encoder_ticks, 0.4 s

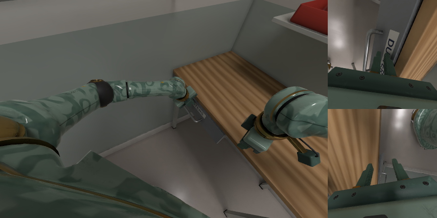R joints 99 39 -97 128 107 -108 54, 417 -144 913, 20 -7 -98, -92 33 -22, 50. L joints 64 27 -76 78 64 -55 -58, 611 82 752, 44 -35 -83, 66 -50 56, 9. Torso joints 277. Base. Head 26 54. Camera 157 32 1302, 52 25 -81, 44 -90 0
3172,2491,946,3507,3267,822,2666,50,2771,2350,1182,2941,2780,1421,1390,9,277,0,0,2048,2342,2667

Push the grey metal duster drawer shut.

3170,2492,946,3506,3266,823,2664,50,2768,2346,1183,2936,2768,1431,1388,10,277,0,0,2048,2342,2666
